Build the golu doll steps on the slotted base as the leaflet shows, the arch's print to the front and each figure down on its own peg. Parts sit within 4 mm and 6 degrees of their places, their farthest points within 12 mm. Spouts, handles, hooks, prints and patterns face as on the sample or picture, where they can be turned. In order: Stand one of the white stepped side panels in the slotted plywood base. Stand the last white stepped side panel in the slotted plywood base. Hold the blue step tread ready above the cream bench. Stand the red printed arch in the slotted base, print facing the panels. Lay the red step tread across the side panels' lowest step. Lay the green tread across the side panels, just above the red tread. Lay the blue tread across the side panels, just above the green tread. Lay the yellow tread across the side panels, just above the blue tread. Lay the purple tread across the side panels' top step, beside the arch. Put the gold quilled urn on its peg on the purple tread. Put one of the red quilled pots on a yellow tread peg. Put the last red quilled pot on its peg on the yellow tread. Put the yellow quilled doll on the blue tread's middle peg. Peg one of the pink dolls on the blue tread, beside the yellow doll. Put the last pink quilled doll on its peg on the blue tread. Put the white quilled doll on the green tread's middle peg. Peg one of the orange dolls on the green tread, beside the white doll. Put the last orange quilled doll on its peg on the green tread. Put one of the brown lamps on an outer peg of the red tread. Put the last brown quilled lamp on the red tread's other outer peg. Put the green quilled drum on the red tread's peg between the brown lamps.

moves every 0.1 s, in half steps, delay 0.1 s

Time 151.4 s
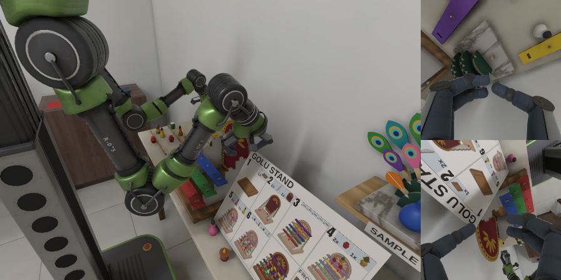C529 R523590394496594534401500489046t500468629i512531630m488531630e454604365 L498624524527594477521517596001t500509628i512491629m488490629e409600477

L508544633493460486500
L508548631493460486500
L509552629495460486500t500502501
R498500499 L510558625495460486500
L509566620497462487500i500499500
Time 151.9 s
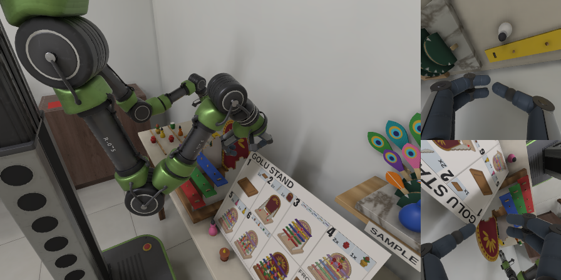C529 R523590394496594534401500489046t500468629i512531630m488531630e454604365 L500634551541589481496523597003t500511629i512491630m488490631e413596488

L507576605497466489500
L505580588499472489500
L503574559500480492500
L501560533
L501536511501494498500
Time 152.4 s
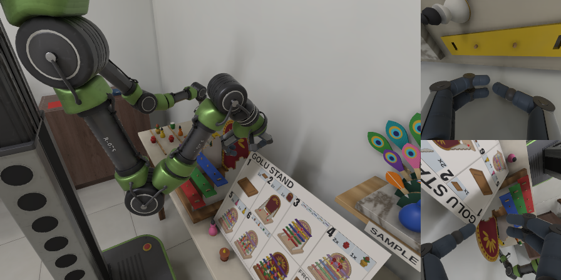C529 R523590394496594534401500489046t500468629i512531630m488531630e454604365 L502649571551585488478526594003t500511629i512490630m488490631e417589498

hold
L501504498
hold
hold
hold
hold
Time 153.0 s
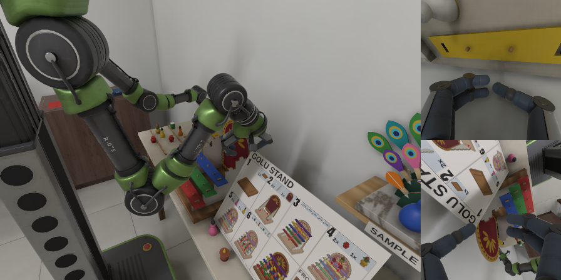C529 R523590394496594534401500489046t500468629i512531630m488531630e454604365 L502653571551585489476526594003t500511629i512490630m488490631e418588499

hold
hold
L499498498
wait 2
L501510498
L502522499
L504534501
L504538501
L500536500
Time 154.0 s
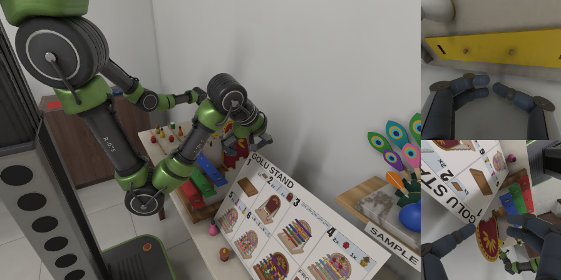C529 R523590394496594534401500489046t500468629i512531630m488531630e454604365 L503656571551585489476526594003t500511629i512490630m488490631e419587500

L497530497
L489518493
L482508491
L478502488
L477500486
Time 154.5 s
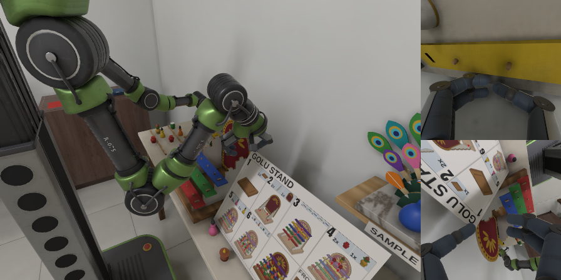C529 R523590394496594534401500489046t500468629i512531630m488531630e454604365 L502662571551585489476526594003t500511629i512490630m488490631e419587501

L482500489
hold
Lt500500501i500500501
hold
hold
L501484498
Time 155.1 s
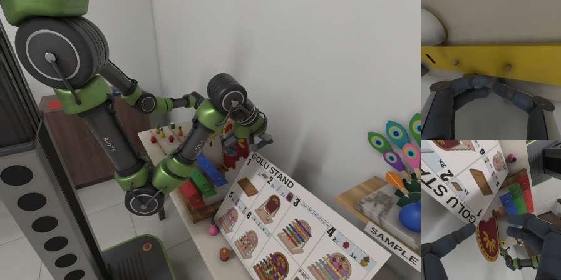C529 R523590394496594534401500489046t500468629i512531630m488531630e454604365 L499662570551585490476526594003t500511629i512490630m488490631e416590498

L502466499t500505501i500496501m500496500
L507436498500502500500t500514500i500487500m500487500
L510414492501506502500t500520500i500480500m500480500
L514400473502518507500t500517500i500482500m500481501
L515400450503530511500
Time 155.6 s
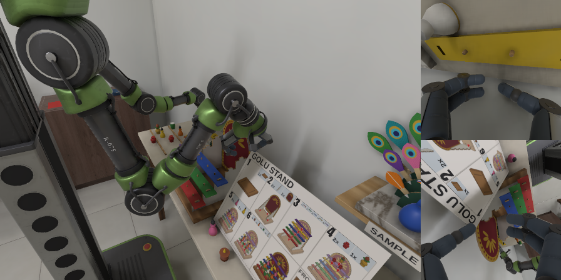C529 R523590394496594534401500489046t500468629i512531630m488531630e454604365 L500654569551585489477526594026t500523630i512479631m488479631e416590497

L514414431505540514500
L515430421504546516500m500498500
L514446417506548516500t500501500
L513456414508548517500
L511466414508548515500
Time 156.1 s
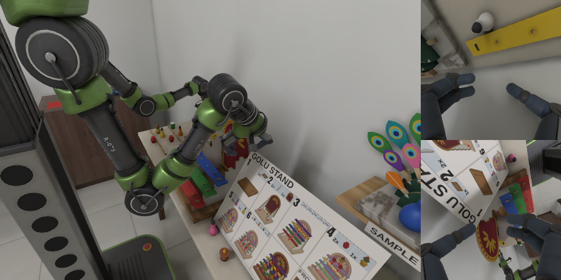C529 R523590394496594534401500489046t500468629i512531630m488531630e454604365 L503637557539590481499521598048t500533630i512468631m488468632e417592493

L511472412510548515500
L511474412511548513500
L511476412511548513500
L511478412511548513500
L510482409513548512500
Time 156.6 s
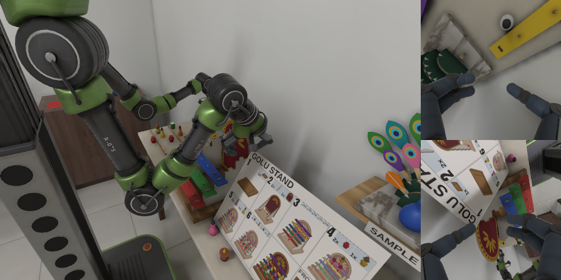C529 R523590394496594534401500489046t500468629i512531630m488531630e454604365 L505632539522595478530515594048t500533630i512468631m488468632e418594487

L510484409513548512500
L510484409514548510500
L510484409516546509500
L508486407516546509500
L508486407517546507500
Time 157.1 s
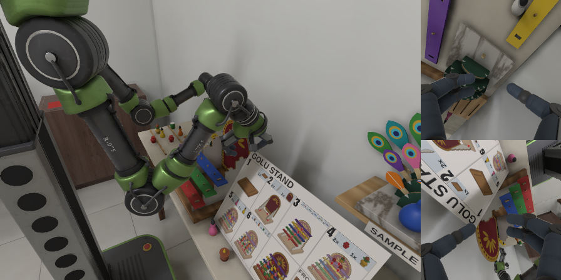C529 R523590394496594534401500489046t500468629i512531630m488531630e454604365 L508628521507598483559510580048t500533630i512468631m488468632e419595479

L508486407517548507500
L507488411517546505500
L506490417515542504500
L506490433514534504500
L503492449510526503500
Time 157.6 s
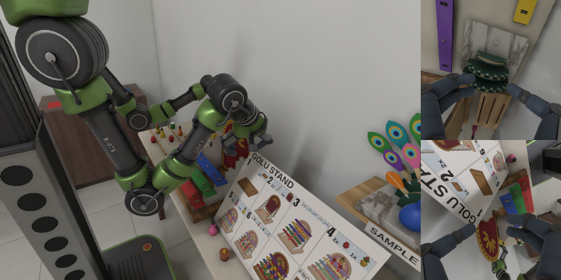C529 R523590394496594534401500489046t500468629i512531630m488531630e454604365 L509626503499600494581504558048t500533630i512468631m488468632e417598471

L501494471
L500498485
hold
hold
hold
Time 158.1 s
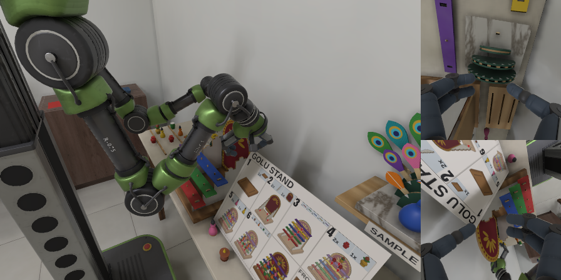C529 R523590394496594534401500489046t500468629i512531630m488531630e454604365 L510625496497600499587503549048t500533630i512468631m488468632e417598468

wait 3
L498500501
hold
hold
B500503500
B499511500
L496498501 B497523500
B495535501
B493546501
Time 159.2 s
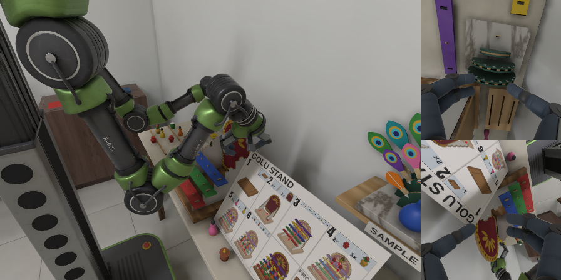C529 R522591396496594534401500489046t500468629i512531630m488531630e452604369 L508626499497600499587503549048t500533630i512468631m488468632e414598472

B492555501
B492562501
B492566501
B491568501
B491567501
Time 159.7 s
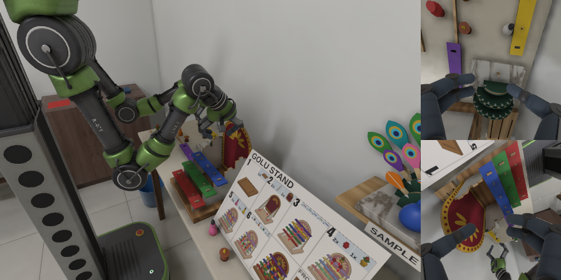C529 R503590421496594534401500489046t500468629i512531630m488531630e434604392 L489625523497600499587503549048t500533630i512468631m488468632e397598495

B491564501
B492558501
B493551501
B495542501
B496531500
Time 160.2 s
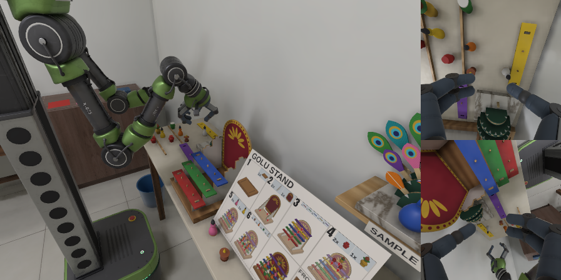C529 R484590447496594533401500489046t500468629i512531630m488531630e415604418 L469625550497600498587503549048t500533630i512468631m488468632e377598521

B498518500
hold
hold
hold
hold
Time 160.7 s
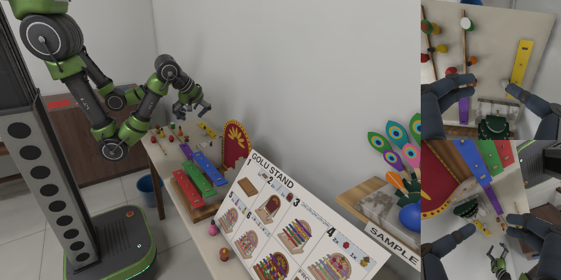C529 R479590454496594534401500488046t500468629i512531630m488531630e410604425 L464626557497600499587503549048t500533630i512468631m488468632e372598528

hold
hold
hold
hold
hold
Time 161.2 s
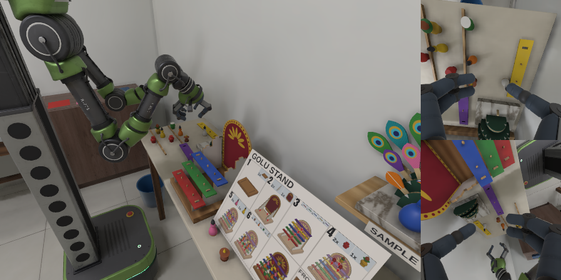C529 R479590454496594534401500488046t500468629i512531630m488531630e410604425 L464625557497600499587503550048t500533630i512468631m488468632e372598528

L514502504
L532506511
L560516522501498498500
L585530531
L597552539501500498500
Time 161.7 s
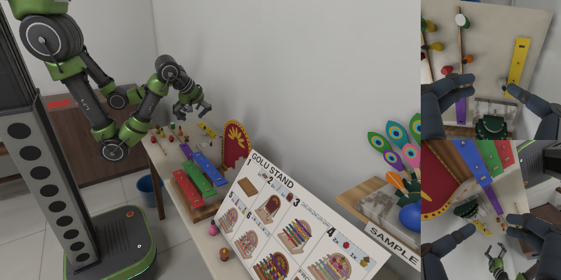C529 R479590454496594534401500488046t500468629i512531630m488531630e410604425 L469627558497600499587503550048t500533630i512468631m488468632e375596529

L597572539501502498500
L576594533501504498500
L554602523
L529594514501502498500
L513572506
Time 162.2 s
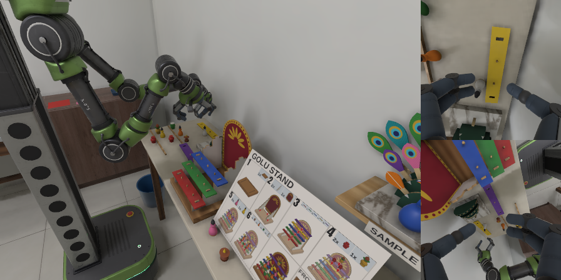C529 R479590454496594534401500488046t500468629i512531630m488531630e410604425 L487642565497600499587503549048t500534630i512468631m488468632e389587534

L503544503
hold
hold
hold
hold
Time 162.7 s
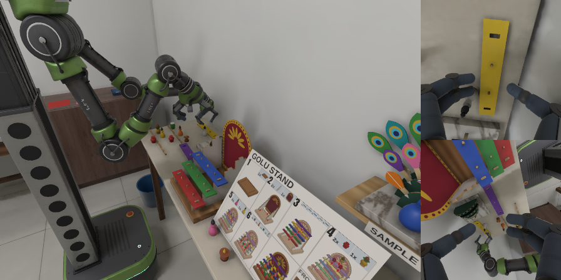C529 R479590454496594534401500488046t500468629i512531630m488531630e410604425 L489651566498600499587503549048t500534630i512468631m488468632e392585534

L496510499
L494524498
L494542498
L496554499498500499500
L496552501
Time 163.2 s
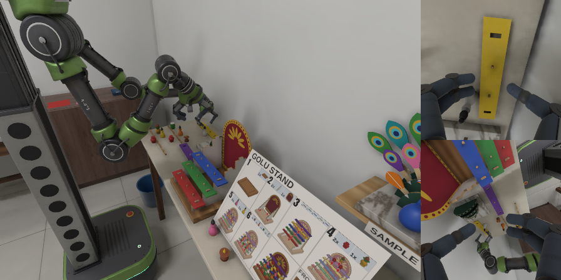C529 R479590454496594534401500488046t500468629i512531630m488531630e410604425 L488655566498600499587503549048t500534630i512468631m488468632e392585534

L498540501
L498522501
L498510499
hold
hold
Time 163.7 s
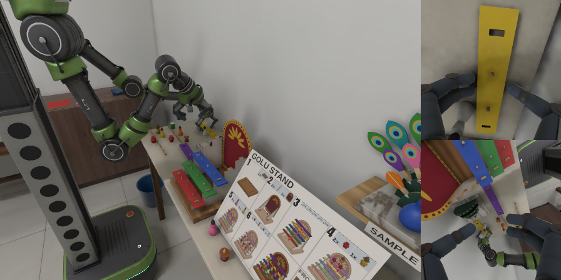C529 R479590454496594534401500488046t500468629i512531630m488531630e410604425 L489662566498600498587503549048t500533630i512468631m488468632e394583535

hold
Lt500495499i500505499m500505499
hold
hold
Lt500495500i500505500m500505500
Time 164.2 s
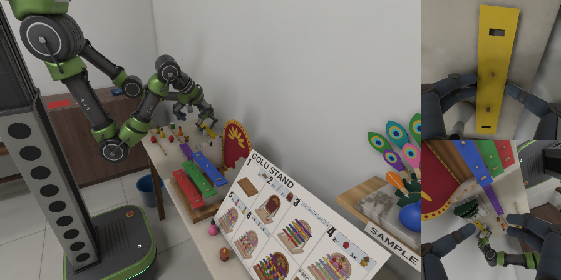C529 R479590454496594534401500488046t500468629i512531630m488531630e410604425 L489662566498600498587503549041t500530629i512472631m488471631e394583535

Li500505500m500505500
Lt500500501i500501500m500501500
Lt500498499i500501499m500502499
Lt500497498i500502499
Lt500495498i500503499m500503499
L498496501
L498494501t500496499
L498492501
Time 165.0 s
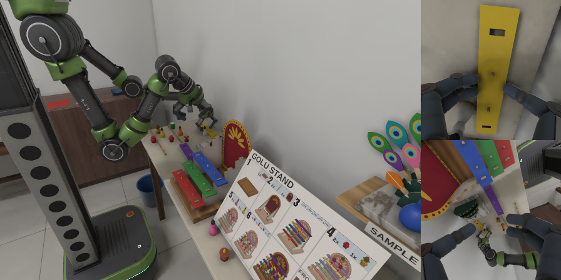C529 R479590454496594534401500488046t500468629i512531630m488531630e410604425 L488662566498600498587503549035t500526628i512474630m488474631e394583535

L498492499i500503499m500503499
L498492499t500498500i500503499m500503499
L498492499t500497499i500503499m500504499
Lt500496498i500504499
Lt500495498m500504499
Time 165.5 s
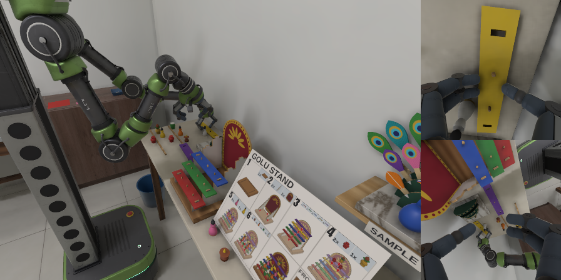C529 R479590454496594534401500488046t500468629i512531630m488531630e410604425 L488661566498600498587503549032t500525628i512476630m488476630e393583535

Lt500494498i500504499
Lt500493498i500505499m500505499
Lm500505498
L498494499t500493497m500506498
L498482499
L498466499
L498446501
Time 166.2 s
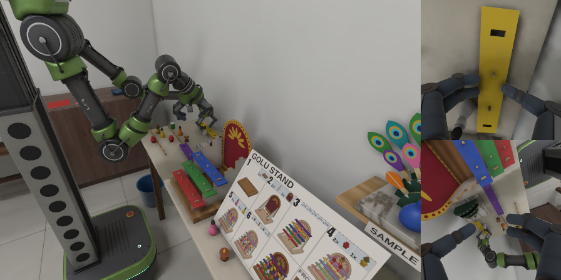C529 R479590454496594534401500488046t500468629i512531630m488531630e410604425 L488660566498600498587503549031t500524629i512476631m488476631e393584535

L496430501
L496420499
L493418494
L479422478
L461428459
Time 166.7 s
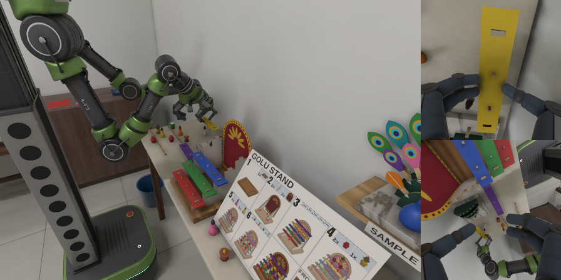C529 R479590454496594534401500488046t500468629i512531630m488531630e410604425 L488646565498600498587502549031t500524629i512476631m488476631e391586534

L441442433
L424454413
L413470400
L409480393
L409486391499500502500
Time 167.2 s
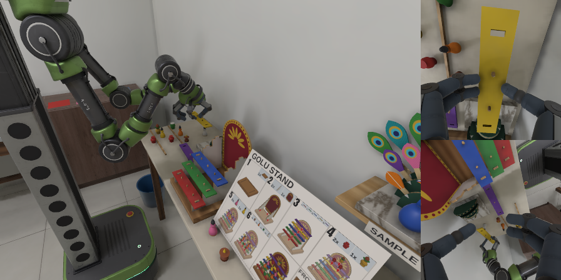C529 R479590454496594534401500488046t500468629i512531630m488531630e410604425 L475636550499600498587502549031t500524629i512476631m488476631e379595527

L409490391
L412494396
L418496404
L432496422
L449498443
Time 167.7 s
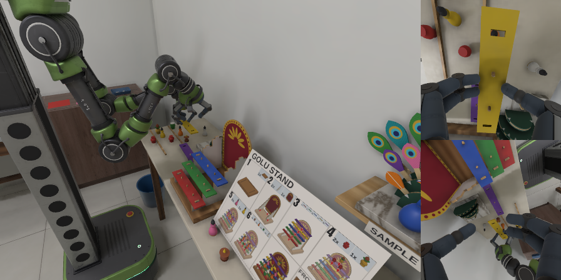C529 R479590454496594534401500488046t500468629i512531630m488531630e410604425 L458634529498600499587502549031t500524629i512476631m488476631e362603519

L470498467
hold
hold
hold
hold
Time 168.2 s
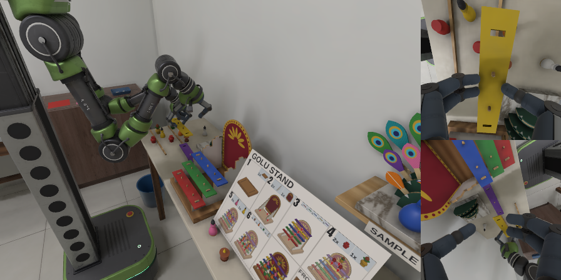C529 R479590454496594534401500488046t500468629i512531630m488531630e410604425 L453634523498600498587503549031t500524629i512476631m488476631e357604518

hold
R496492501e500494500 L498492501e502494501
R498482501e500482500 L498482501e502482501
R498466501e500468500 L498468501e502468501
R498452499e502454501 L498454499e502454501
R496440499e506446502 L498440499e502446501
R496432499e512442501 L498432499e504442499
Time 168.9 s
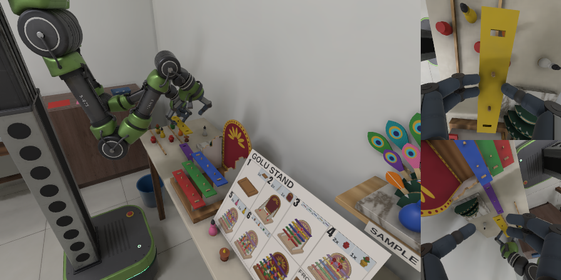C529 R479586454496594534401500488046t500468629i512531630m488531630e410600425 L453630524497600498587503549031t500524629i512476631m488476631e357600518

R496434499e510442503 L498434499e504444499
R498438501e506444502 L498438501e504444501
R498442501e502444501 L498442501e502444501
R498442501e502444501 L498442501e502444501
R498442501e502444501 L498442499e502444501
